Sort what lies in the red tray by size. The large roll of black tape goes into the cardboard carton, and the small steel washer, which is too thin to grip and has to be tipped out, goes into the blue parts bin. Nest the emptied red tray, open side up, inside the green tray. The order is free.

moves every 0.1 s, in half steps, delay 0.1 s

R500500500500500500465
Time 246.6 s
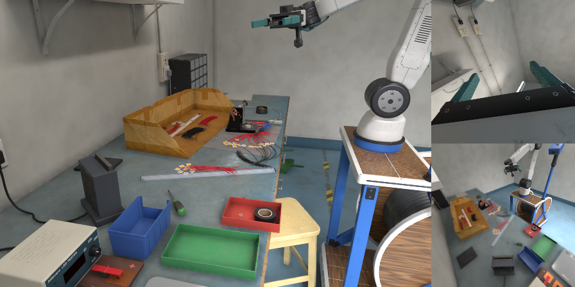C522 R544502508429510430569493428110

R499506496502498499500
R497518491508496498500
R494534481515494495500
R491552473521490493500
R492566469527484493500
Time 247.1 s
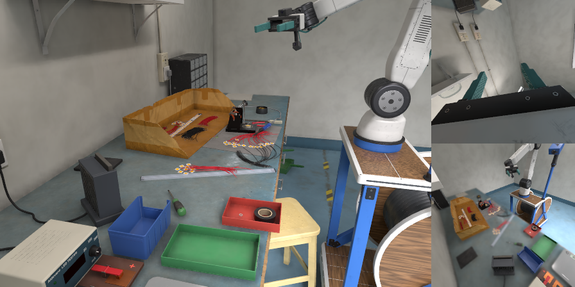C522 R543510504433519428573498431075

R493570466529482493500
R495570466532482494500
R498570467532482496500
R499568471530480496500
R501564472528480497500
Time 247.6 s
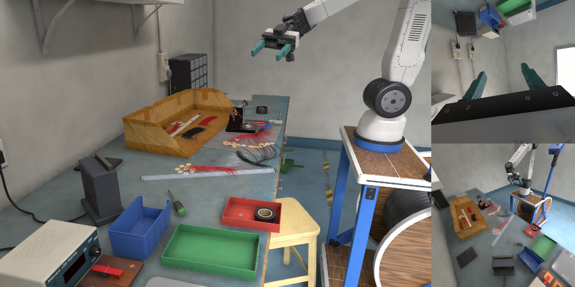C522 R541530495448544427584513447075

R502564474529480499500
R505562475530478501500
R505558475530478501500
R505554475528478501500
R505552477527476504500
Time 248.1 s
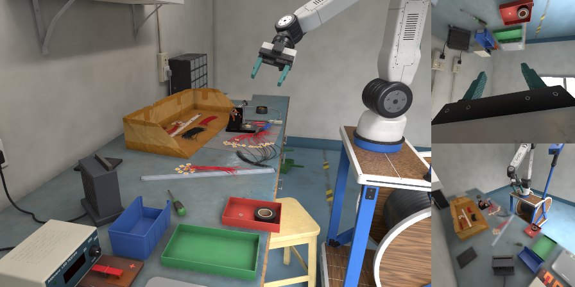C522 R542547487462563433592525471075

R506552479527476504500
R508550480527476504500
R506546481525474506500
R506544481525474506500
R505542482525474506500
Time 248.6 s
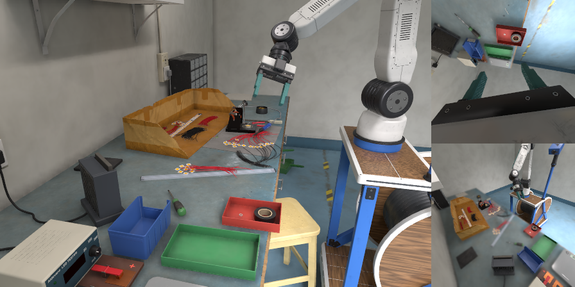C522 R544561482473578443594534502075

R505540482523474507500
R505540482521474508500
R506538481521472508500
R505536482521472508500
R505534482521472508500
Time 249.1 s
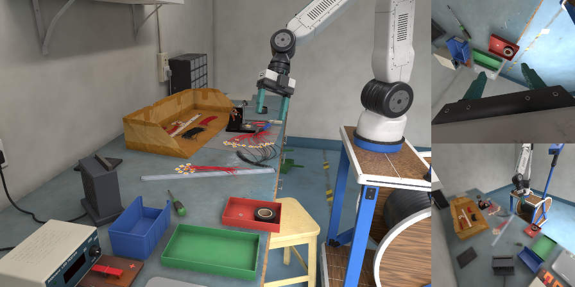C522 R545572477481587455587537534075

R502534480520472510500
R500532481518472511500
R500532481518470509500
R502530480520470508500
R501530479518470511500
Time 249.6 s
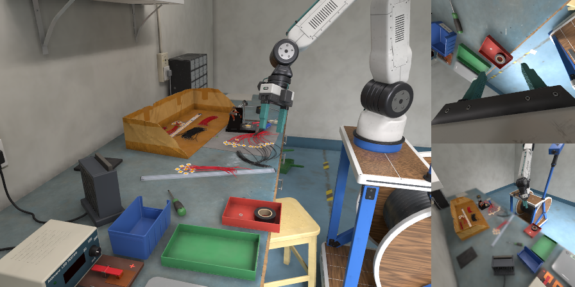C522 R546581471484593467569535564075

R499530477516470511500
R497530478518470511500
R496530476516472511500
R498530473516470510500
R496530474516470510500
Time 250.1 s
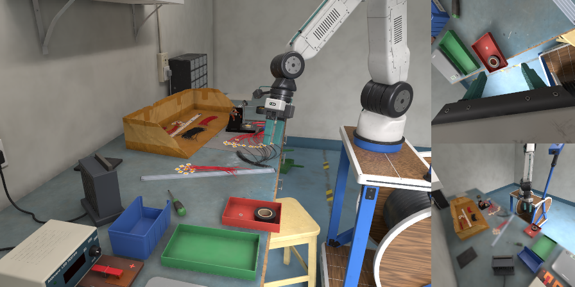C522 R545589464482596478543528586075

R495532472514470510500
R494532470514468512500
R494532468514468512500
R495536466514468510500
R495538466514468510500
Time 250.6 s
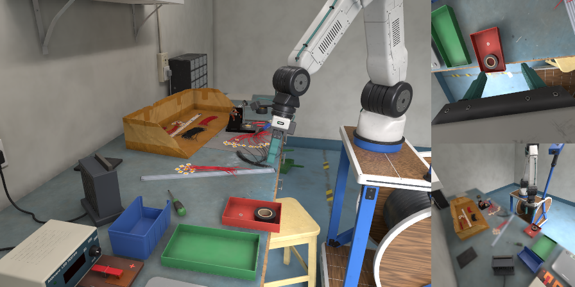C522 R543599456478596485512518598075

R494538462512468511500
R495540460510468511500
R497544459510468511500
R499546458509468510500
R500548456509468510500
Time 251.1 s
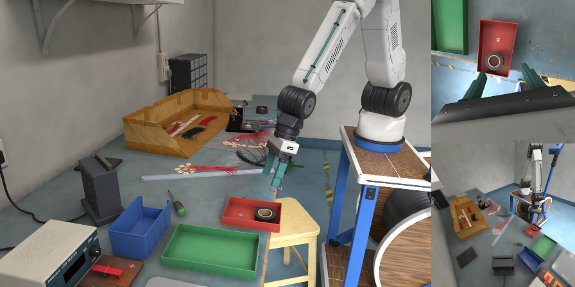C522 R542611444472595488480507598075

R501548458509470508500
R503540463506476506500
R503528476504484505500
R502514487501490502500
hold
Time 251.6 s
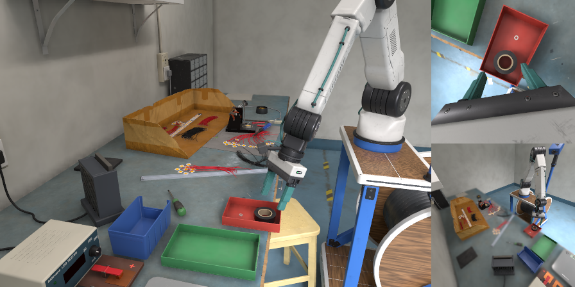C522 R543620436470594487460500592075

R500500500
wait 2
R496506501
R489518504
R483532506
R480544502
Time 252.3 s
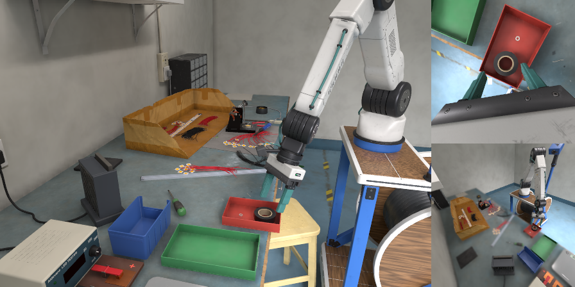C522 R541623436470594487460500592075

R482544497
R488534496
R493520498
hold
R500500500
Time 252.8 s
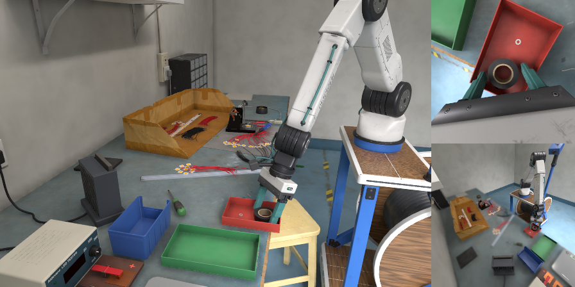C522 R537633436470594487460500592075

hold
R500500500500500500460
R500500500500500500460
R500500500500500500460
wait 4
R500498500500500500460
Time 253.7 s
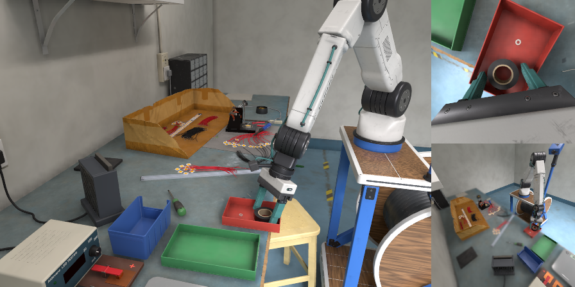C522 R537633436470594487460500592061

R500498500500500500490
R500500500500500500490
R500500500500500500490
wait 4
R501486502
R499466503
R496440508500502500500
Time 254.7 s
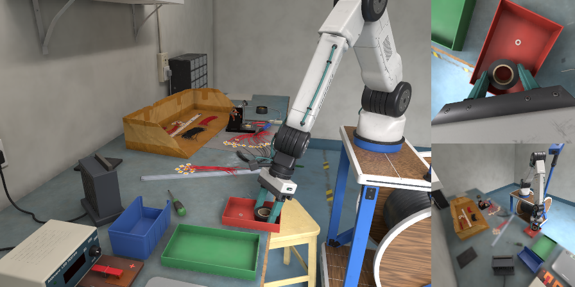C522 R537630436470594486460500592061

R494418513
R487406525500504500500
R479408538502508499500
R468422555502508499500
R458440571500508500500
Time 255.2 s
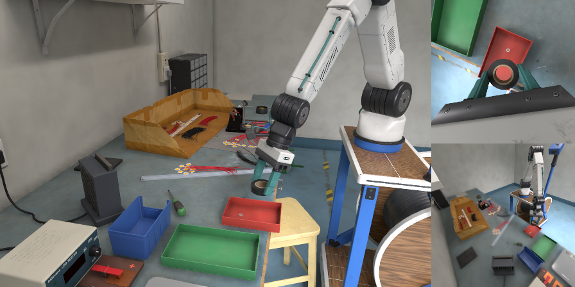C522 R533607443469594488464500593061

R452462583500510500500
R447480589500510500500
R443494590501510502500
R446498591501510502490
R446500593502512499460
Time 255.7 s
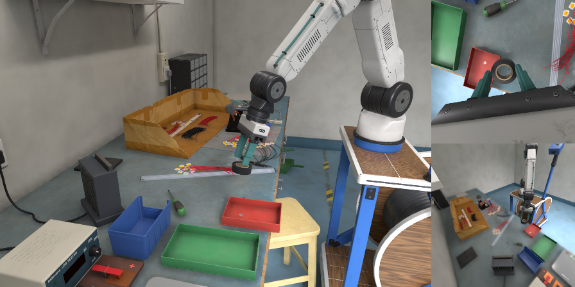C522 R519600467468594490473500596051

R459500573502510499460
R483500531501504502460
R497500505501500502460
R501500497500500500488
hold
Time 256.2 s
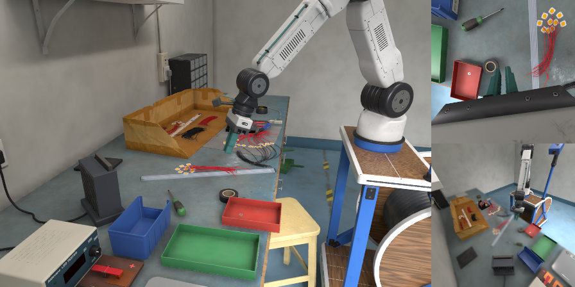C522 R512600479468594492478500597011

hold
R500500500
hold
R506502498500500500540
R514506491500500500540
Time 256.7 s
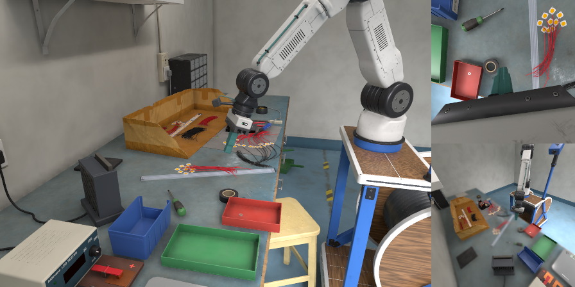C522 R512600479468594492478500597000

R514522485500498500540
R508544479500494500540
R502548480501484497540
R499532485501472497540
R501518491501466497535
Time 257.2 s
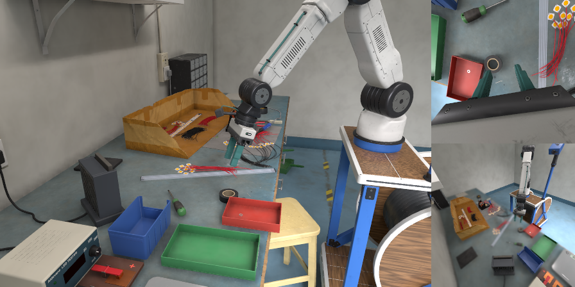C522 R514609474470595490469500595063

R502514493501466497500
R500512494501464497500
R500512494499464498500
R502512493499464498500
R502512493499464498500
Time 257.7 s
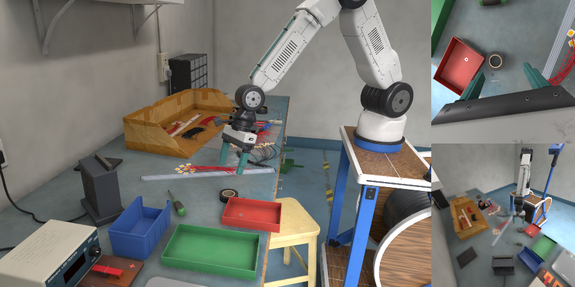C522 R515613472477595481438500579084

R500510494498464501500
R500510494498464501500
R500512494498464501500
R502512493497464503500
R502512493497466503500
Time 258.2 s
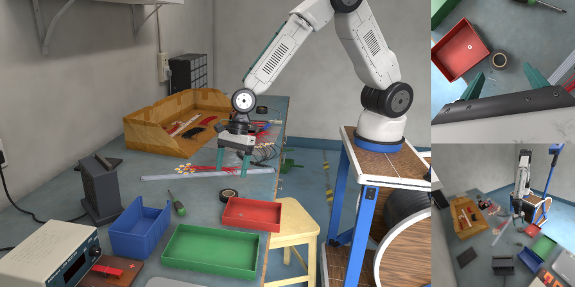C522 R515616470484595473415501553084

R500514494497468503500
R500516494496474501500
R498514494498484501500
R499512496
hold
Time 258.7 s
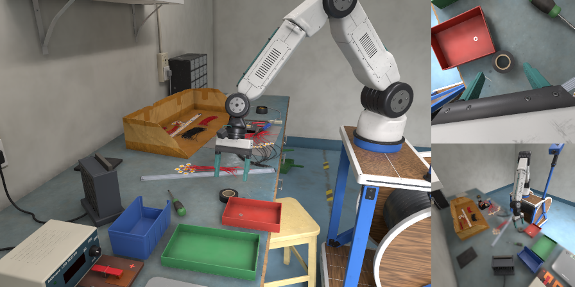C522 R515620469490594468405500532084

hold
hold
R499512496
R497528491
R495542485
R494550483
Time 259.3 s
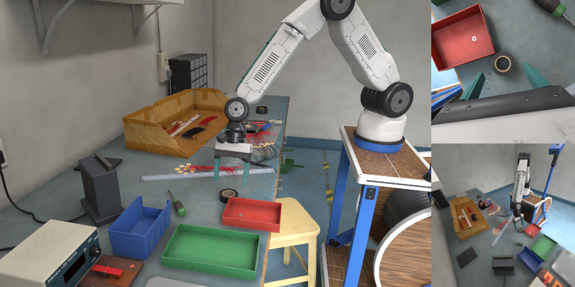C522 R514624467490594468405500532084

R495544485
R498530488
R498514494
R499504498
hold
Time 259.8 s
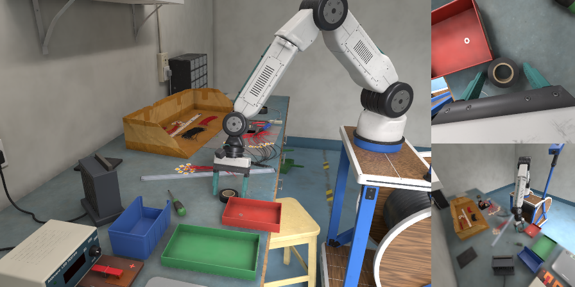C522 R513633464490594468405500532084

hold
R500500500498500501460
R500500500498500501460
R501500502500500500460
hold
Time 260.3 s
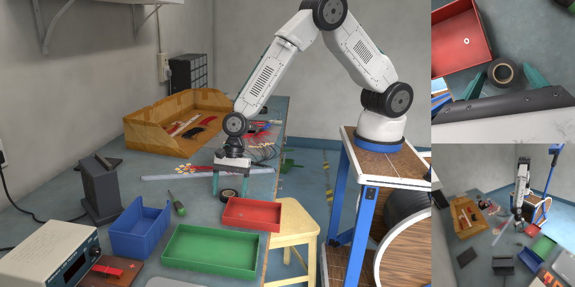C522 R513633464489594467405500532084

R500498500
R500500500500500500460
R500500500500500500490
R500500500500500500490
R500498500500500500490
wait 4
R500486500
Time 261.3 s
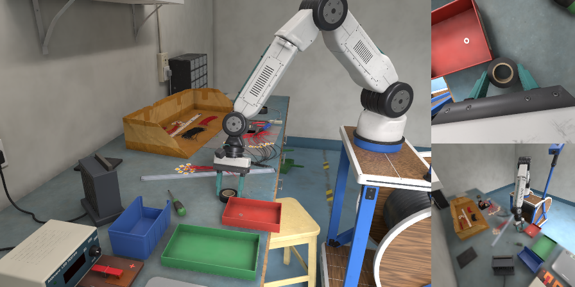C522 R513633464489594467405500532059

R499468503
R498442507500502500500
R494418513500506500500
R489408523500510500500
R480410536500516500500
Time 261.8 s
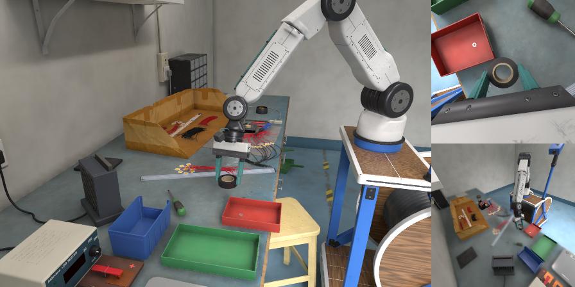C522 R512616467488594468407500536059

R469422554500520500500
R462438571500520500500
R456460584500522500500
R452478592502524499500
R450492592502526499500
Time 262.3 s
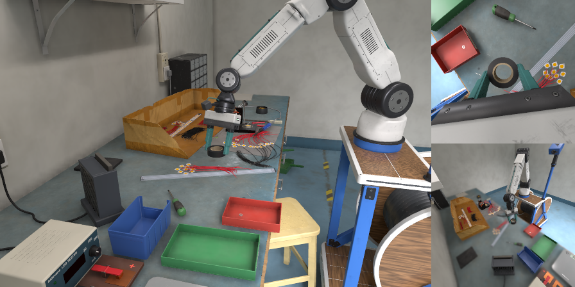C522 R501601487482594471416500555059

R450498592500526500500
R451502594500526500500
R452500596501528502500
R451500594501528502500
R451500594502528499500
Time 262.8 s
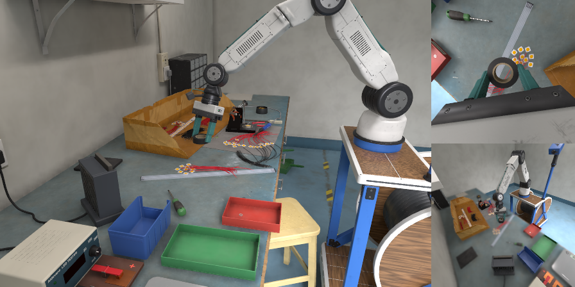C522 R487601514475594476433501574059

R452500596502528499500
R453500593500528500500
R451500594501528502500
R451500594501528502500
R452500596500526500500
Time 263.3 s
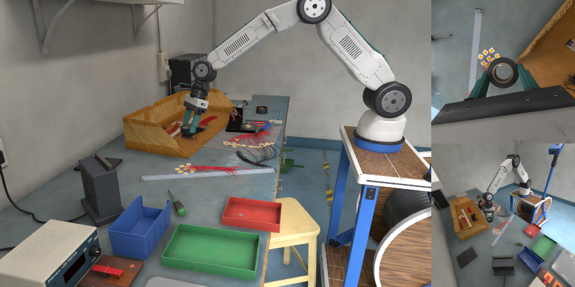C522 R473601540469594484456501590059

R453502593500526500500
R454512591503524501500
R455526588503524501500
R465554573500522500500
R474576550500520500500
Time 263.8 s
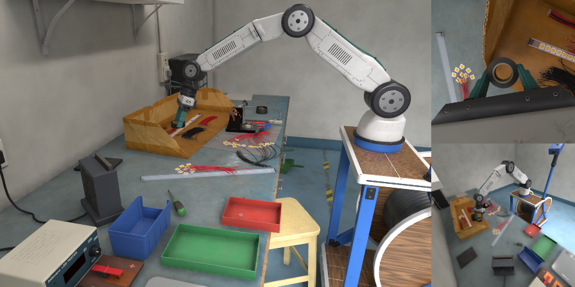C522 R461607565467594492477501597059

R484588528501518502500
R495586510501514502500
R501572502
R499556498500502500500
R499540498
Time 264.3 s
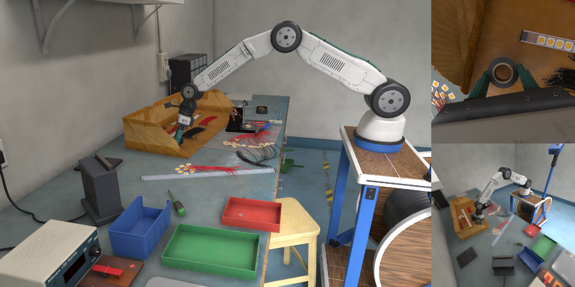C522 R459629569466594495488500599059

R500526500
R502512499
R502504499
hold
hold
R500500500500500500517
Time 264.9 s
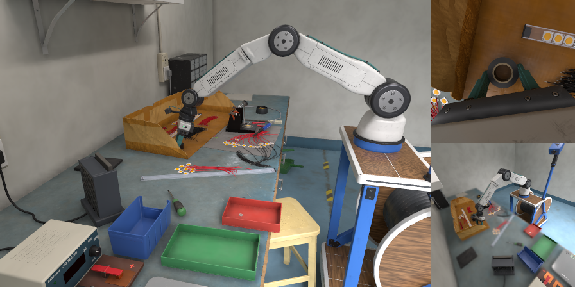C522 R459632568466594495488500599059

hold
hold
hold
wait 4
R502492499
R502478499
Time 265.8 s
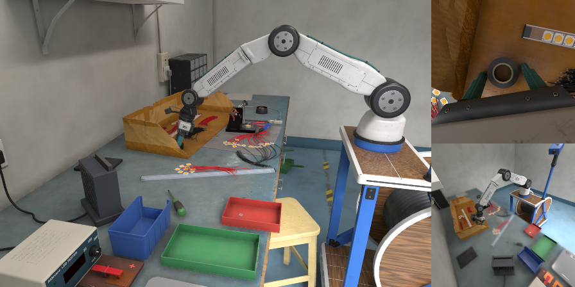C522 R459632568466594495488500599076

R504454501
R509428501502496499500
R513408496501490497500
R516402486501486496500
R524408465501482497500
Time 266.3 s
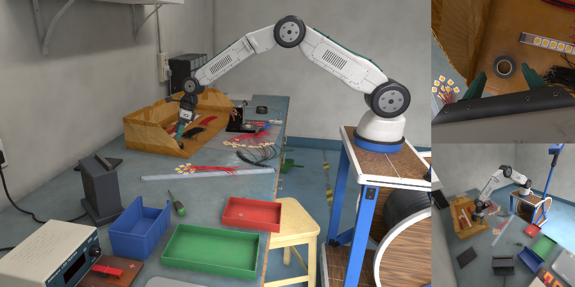C522 R461614568467594494483500598076

R534426438501478497500
R542454417501476496500
R545480405501476496500
R545494399499474498500
R545498399499472498500
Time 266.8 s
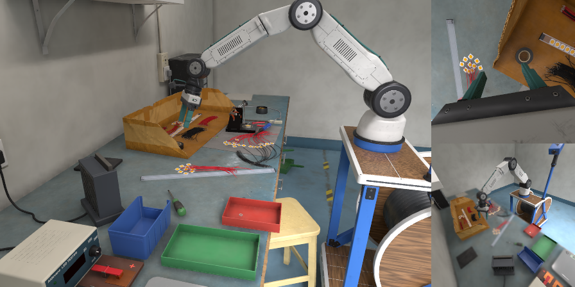C522 R472600547471595489462499592076

R545500401499472496500
R545500399499472498500
R547500398499470498500
R547498398499470498500
R545500399497470499500
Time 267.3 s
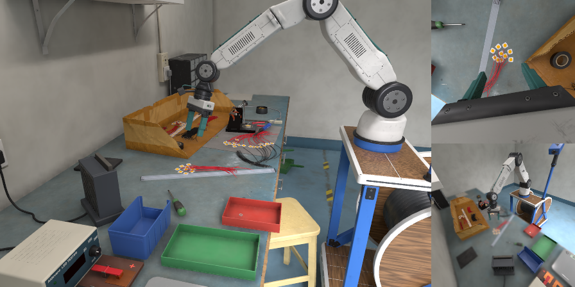C522 R485600519477596482438500578076

R545498399497470499500
R547500398497470499500
R547498398496470501500
R545500399496472501500
R545500399496472501500
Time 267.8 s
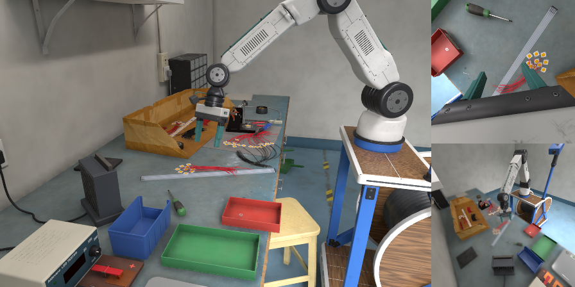C522 R498600490483595474418501557076

R545504399496474501500
R543510400496476501500
R537522401496476501500
R532538405496478501500
R524554414496480501500
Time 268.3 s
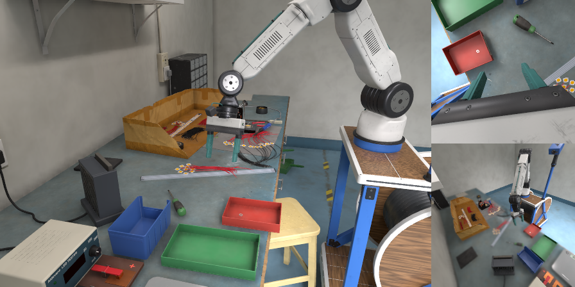C522 R509604462489594468407501535076

R514566428497482503500
R507562449497486503500
R501546472
R498526488498498501500
R501510496
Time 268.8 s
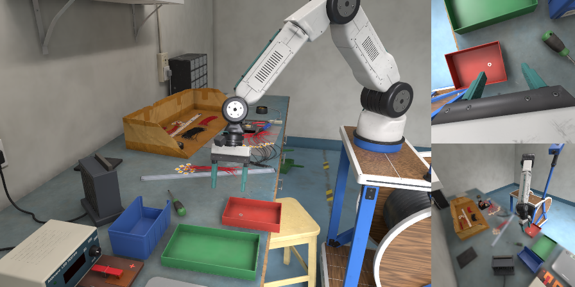C522 R512619448492593465403500524076

hold
R500500500
hold
R499506496500500500460
R498518492500500500460
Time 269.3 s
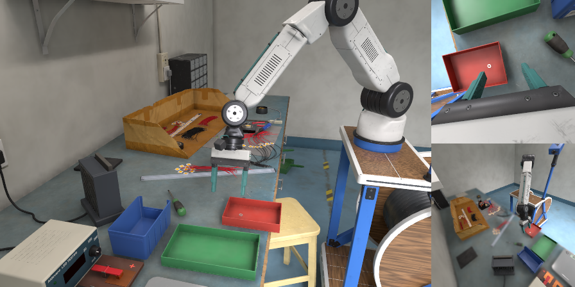C522 R512620447491593464403500523076

R498534488500500500460
R496548482
R496548482500500500466
R498538486
R498520492
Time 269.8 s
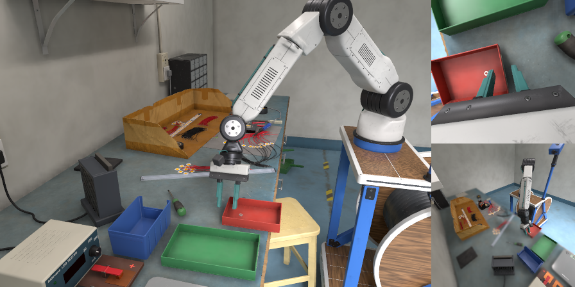C522 R511631443492593465403500523035

R499508496
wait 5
R500500500500500500466
hold
hold
hold
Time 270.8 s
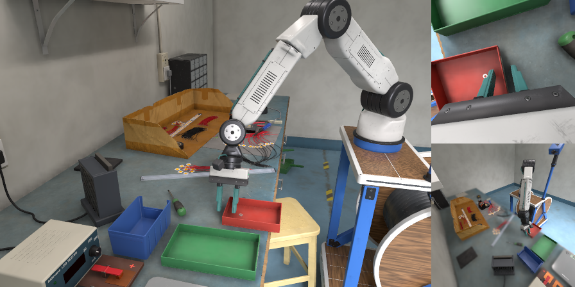C522 R511632442492593465403500523030

hold
hold
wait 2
R500486500
R500466500
R498442501503498501500
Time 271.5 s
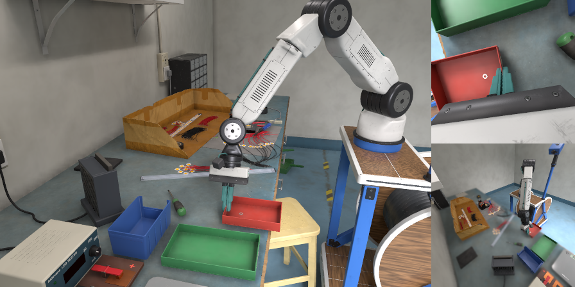C522 R511629442491593465403500523002

R496422501506498504500
R487406498510496511500
R475400494514492516500
R456404487517490520500
R439414482520490521500
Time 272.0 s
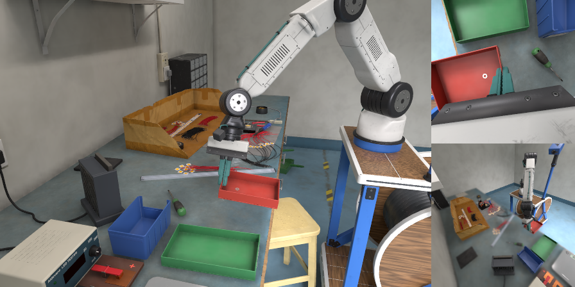C522 R505604441481595474403486517002

R427428476520490523500
R419440472521490527500
R415450471522488529500
R415454471520488529500
R415460473518488530500
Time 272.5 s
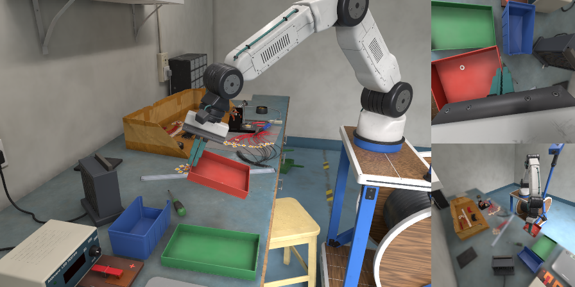C522 R482587433460591490408460501002

R417460471518488530500
R419462470518488530500
R419466470517488532500
R419468470515488533500
R418470468515488533500
